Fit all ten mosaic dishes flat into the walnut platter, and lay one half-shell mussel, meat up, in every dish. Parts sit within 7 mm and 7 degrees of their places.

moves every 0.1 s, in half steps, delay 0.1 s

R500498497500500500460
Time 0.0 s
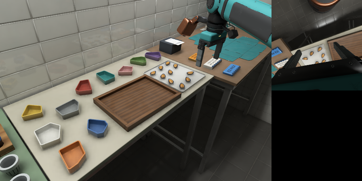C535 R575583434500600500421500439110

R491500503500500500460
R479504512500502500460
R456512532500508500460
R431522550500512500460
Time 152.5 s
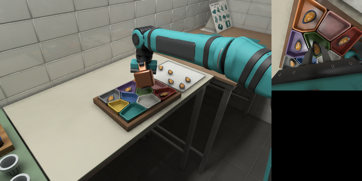C535 R508617435500600500599500488028

hold
R503508497
R504520496501496499500
R503532497
R501536496
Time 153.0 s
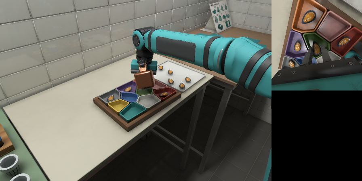C535 R509619435500600500599500489028

R501532499
R501524499
R501512499
hold
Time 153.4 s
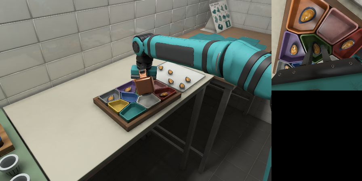C535 R509625435500600500600500490028

hold
R500498497501500501503
hold
hold
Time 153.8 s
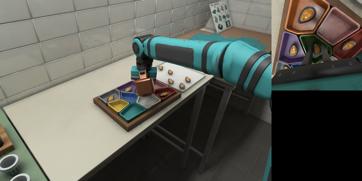C535 R509625435500600500600500490029

R501498499
hold
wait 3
R501484499
R501468499
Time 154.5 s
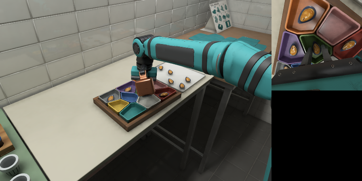C535 R509625435500600501600500490031

R501450499
R506444500
R527444508
R553450521500502500500
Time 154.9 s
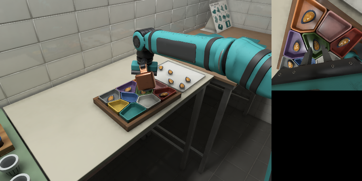C535 R509618435500600501600501490031

R587464533
R610480542500504500500
R622492546500504500500
R626496548500504500505
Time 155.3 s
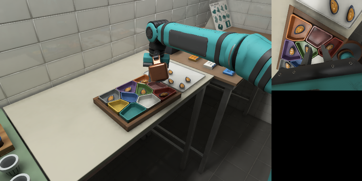C535 R524612442499600500599501489031

R628498549500504500500
R628502549500504497500
R619512546500504497500
R604522539501504499500
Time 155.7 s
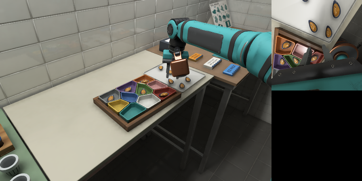C535 R544612450499600500599501487036

R573530527
R544530514501502499500
R518522505
hold
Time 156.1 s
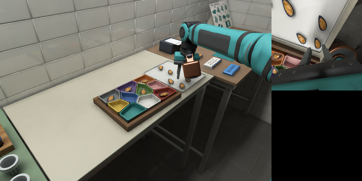C535 R559618456499600500599501485036

hold
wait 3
R497498497
hold
hold
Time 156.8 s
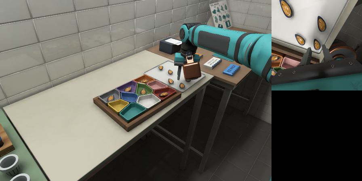C535 R559618456499600500599501485036

hold
R500510497
R500524497
R501538499
R501542499
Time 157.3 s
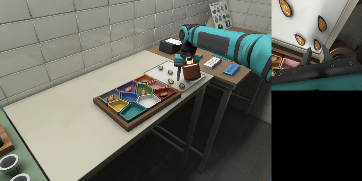C535 R559620456499600500599501485036

R501536499
R500526497
R500514497
R500506497
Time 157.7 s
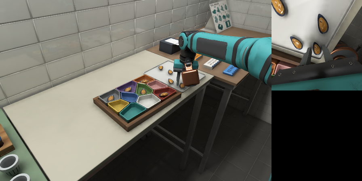C535 R559627456499600500599501485036

R500502497
hold
hold
R500498497500500500497
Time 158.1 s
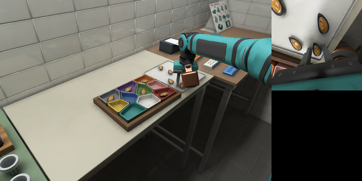C535 R559629456499600500599501485036

hold
R500496497500500500497
hold
R500496497500500500497
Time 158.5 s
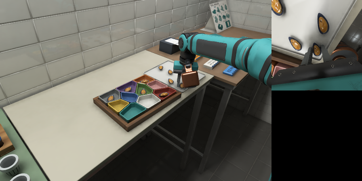C535 R559629456499600500599501485030

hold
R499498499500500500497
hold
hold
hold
